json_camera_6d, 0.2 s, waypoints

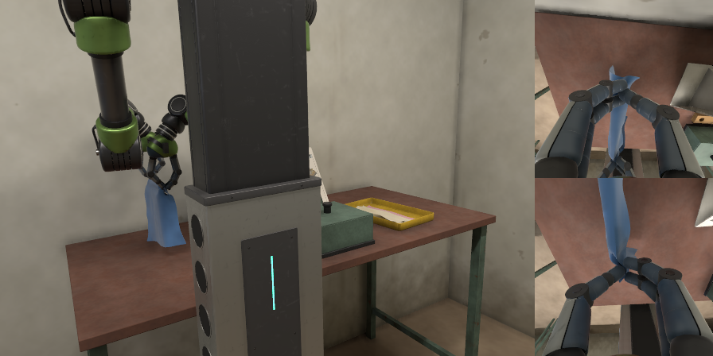R -312 21 1198, 2 98 19, 88 -11 47, 0, tips 0 -7 143, 12 8 145, -12 7 144. L -404 -9 1367, 4 98 21, 88 -14 46, 0, tips 0 2 141, 12 -4 144, -12 -3 144. Base. Camera 474, -4 -98 -20
{"right": {"position": [-0.312, 0.021, 1.198], "rotation": [-0.482, -0.158, 0.862, 0.876, -0.115, 0.469], "gripper": 0.000, "thumb": [0.000, -0.007, 0.143], "index": [0.012, 0.008, 0.145], "middle": [-0.012, 0.007, 0.144]}, "left": {"position": [-0.404, -0.009, 1.367], "rotation": [-0.475, -0.167, 0.864, 0.879, -0.139, 0.457], "gripper": 0.000, "thumb": [0.000, 0.002, 0.141], "index": [0.012, -0.004, 0.144], "middle": [-0.012, -0.003, 0.144]}, "base": [0.000, 0.000, 0.000]}

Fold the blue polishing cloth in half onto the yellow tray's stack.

{"right": {"position": [-0.297, -0.012, 1.195], "rotation": [-0.497, -0.155, 0.854, 0.867, -0.044, 0.497], "gripper": 0.000, "thumb": [0.000, 0.006, 0.137], "index": [0.012, -0.003, 0.140], "middle": [-0.012, -0.003, 0.140]}, "left": {"position": [-0.390, -0.043, 1.364], "rotation": [-0.483, -0.165, 0.860, 0.872, -0.177, 0.456], "gripper": 0.000, "thumb": [0.000, -0.007, 0.136], "index": [0.012, 0.004, 0.140], "middle": [-0.012, 0.004, 0.140]}, "base": [0.000, 0.000, 0.000]}
